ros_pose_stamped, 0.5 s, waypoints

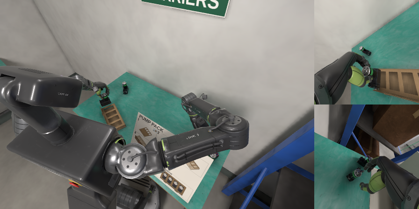R 382 -412 931, 0 2 -100, -55 -84 -2, 43, tips 15 18 124, 23 76 126, 6 76 125, -10 40 66, -21 39 59. L 449 252 969, 0 1 -100, -99 17 0, 25, tips 15 -27 124, 24 -67 125, 7 -68 125, -10 -42 57, -22 -41 52. Base. Camera -79 -357 1675, 60 25 -76, 33 -94 -5
right_pose: {position: {x: 0.3817, y: -0.4125, z: 0.9307}, orientation: {x: -0.959, y: 0.284, z: 0.002, w: 0.009}}
right_gripper: {position: 0.0431}
right_thumb: {thumb_x: 0.0150, thumb_y: 0.0177, thumb_z: 0.1241}
right_index: {index_x: 0.0233, index_y: 0.0757, index_z: 0.1256}
right_middle: {middle_x: 0.0061, middle_y: 0.0761, middle_z: 0.1252}
right_ring: {ring_x: -0.0098, ring_y: 0.0403, ring_z: 0.0663}
right_little: {little_x: -0.0210, little_y: 0.0390, little_z: 0.0594}
left_pose: {position: {x: 0.4488, y: 0.2523, z: 0.9690}, orientation: {x: -0.644, y: 0.765, z: 0.003, w: 0.002}}
left_gripper: {position: 0.0254}
left_thumb: {thumb_x: 0.0152, thumb_y: -0.0268, thumb_z: 0.1242}
left_index: {index_x: 0.0242, index_y: -0.0667, index_z: 0.1255}
left_middle: {middle_x: 0.0068, middle_y: -0.0677, middle_z: 0.1251}
left_ring: {ring_x: -0.0098, ring_y: -0.0415, ring_z: 0.0568}
left_little: {little_x: -0.0215, little_y: -0.0414, little_z: 0.0516}
base: {forward: 0.0000, left: 0.0000, turn_left: 0.000}

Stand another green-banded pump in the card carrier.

right_pose: {position: {x: 0.3821, y: -0.4339, z: 0.9204}, orientation: {x: -0.950, y: 0.311, z: 0.002, w: 0.007}}
right_thumb: {thumb_x: 0.0151, thumb_y: 0.0184, thumb_z: 0.1245}
right_index: {index_x: 0.0233, index_y: 0.0749, index_z: 0.1257}
right_middle: {middle_x: 0.0061, middle_y: 0.0760, middle_z: 0.1252}
right_ring: {ring_x: -0.0099, ring_y: 0.0404, ring_z: 0.0667}
right_little: {little_x: -0.0215, little_y: 0.0390, little_z: 0.0595}
left_pose: {position: {x: 0.4474, y: 0.2519, z: 0.9680}, orientation: {x: -0.643, y: 0.766, z: 0.004, w: 0.000}}
left_gripper: {position: 0.0108}
left_thumb: {thumb_x: 0.0180, thumb_y: -0.0516, thumb_z: 0.1155}
left_index: {index_x: 0.0219, index_y: -0.0528, index_z: 0.1215}
left_middle: {middle_x: 0.0061, middle_y: -0.0553, middle_z: 0.1203}
left_ring: {ring_x: -0.0103, ring_y: -0.0429, ring_z: 0.0560}
left_little: {little_x: -0.0212, little_y: -0.0413, little_z: 0.0516}
